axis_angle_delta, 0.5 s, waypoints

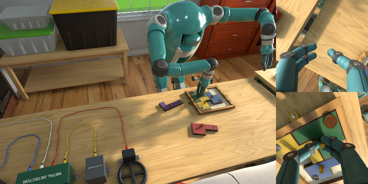R 420 -74 758, -3 -1 -100, -83 56 2, 2, tips 0 -13 144, 12 5 146, -12 8 146. L 518 325 917, 38 7 -92, 29 -96 4, 24, tips 0 21 145, 12 -20 146, -12 -20 146. Base. Camera 1004 -807 1537, -67 32 -67, 42 91 1

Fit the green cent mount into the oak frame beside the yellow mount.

right position: 0.0 -0.1 0.4; gripper: 0.7; thumb: 0.0 -0.3 0.0; index: 0.0 0.3 0.0; middle: 0.0 0.3 0.0
left position: 0.0 0.0 0.0; gripper: 2.4; thumb: 0.0 0.0 0.0; index: 0.0 -0.1 0.0; middle: 0.0 -0.1 0.0
